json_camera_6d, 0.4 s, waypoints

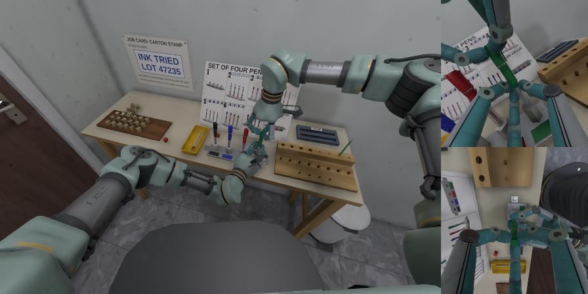R 151 -45 629, 0 66 75, -73 52 -45, 10, tips 0 -13 131, 12 5 132, -10 7 132. L 147 -5 682, 53 -64 56, 85 39 -35, 3, tips 0 16 146, 5 -3 146, -5 -3 145. Base. Camera 594, 0 -66 -75
{"right": {"position": [0.151, -0.045, 0.629], "rotation": [0.687, 0.545, -0.480, -0.726, 0.516, -0.454], "gripper": 0.010, "thumb": [0.000, -0.013, 0.131], "index": [0.012, 0.005, 0.132], "middle": [-0.010, 0.007, 0.132]}, "left": {"position": [0.147, -0.005, 0.682], "rotation": [-0.008, -0.658, -0.753, 0.849, 0.394, -0.353], "gripper": 0.003, "thumb": [0.000, 0.016, 0.146], "index": [0.005, -0.003, 0.146], "middle": [-0.005, -0.003, 0.145]}, "base": [0.000, 0.000, 0.000]}

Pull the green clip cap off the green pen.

{"right": {"position": [0.151, -0.067, 0.605], "rotation": [0.687, 0.547, -0.479, -0.727, 0.516, -0.452], "gripper": 0.000, "thumb": [0.000, -0.003, 0.124], "index": [-0.002, -0.002, 0.121], "middle": [0.004, -0.002, 0.119]}, "left": {"position": [0.146, -0.002, 0.681], "rotation": [-0.007, -0.660, -0.751, 0.848, 0.394, -0.355], "gripper": 0.011, "thumb": [0.000, -0.002, 0.137], "index": [-0.017, 0.010, 0.127], "middle": [0.016, 0.010, 0.128]}, "base": [0.000, 0.000, 0.000]}
